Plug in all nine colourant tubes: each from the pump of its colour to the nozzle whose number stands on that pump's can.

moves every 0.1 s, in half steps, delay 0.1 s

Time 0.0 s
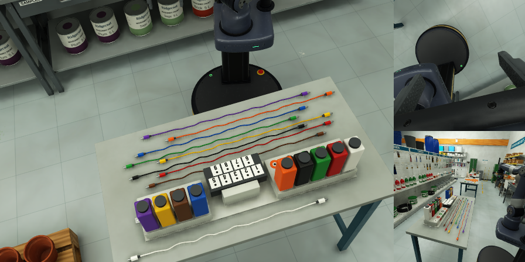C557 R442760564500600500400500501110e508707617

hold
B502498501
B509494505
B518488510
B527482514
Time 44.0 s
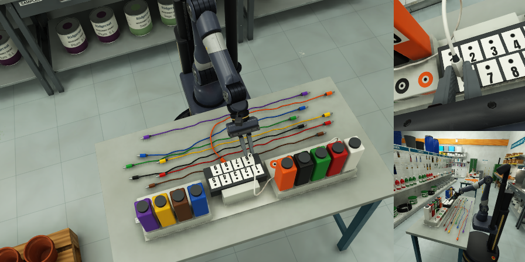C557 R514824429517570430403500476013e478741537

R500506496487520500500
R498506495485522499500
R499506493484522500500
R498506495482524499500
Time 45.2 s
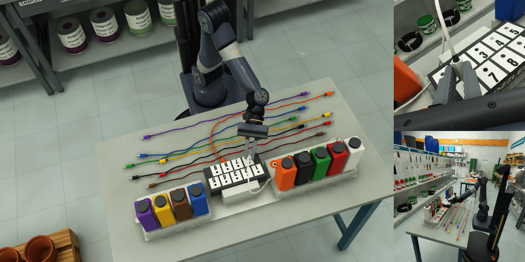C557 R514828425480542412402500522013e489744525

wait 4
R497500501
hold
R497500501
hold
hold
R497500501493500501500
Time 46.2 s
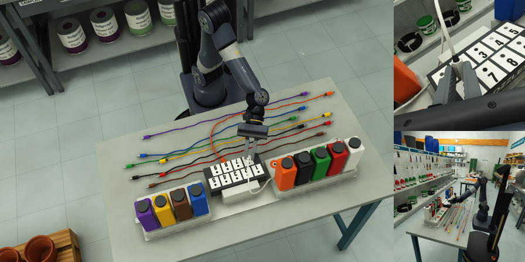C557 R514828425481543412402500521013e489744525

R498504504483500502500
R500506504475500505500
R500508504472500505500
R500510504477500506500
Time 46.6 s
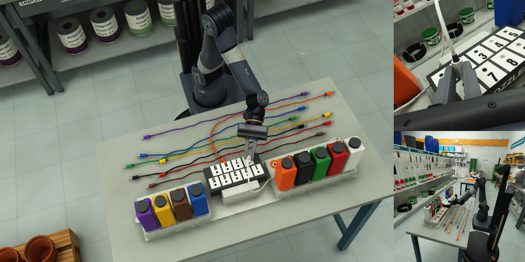C557 R514829426479527406402501522013e494746520

R500510504485500503500
R498508504490500501500
R499508502
R498504499500500500500
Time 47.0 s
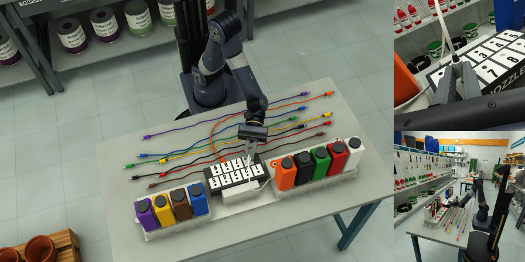C557 R514831427479518404402501521013e499748516

R498504499
hold
hold
R498504499
R498508499
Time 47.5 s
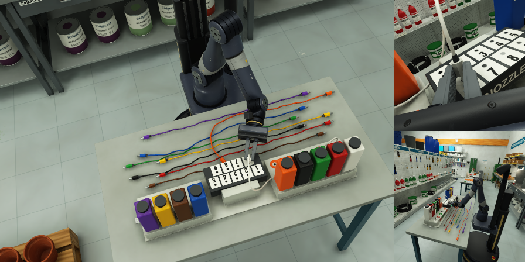C557 R514832427479519404402501521013e499748515

R497512501
R497516501
hold
hold
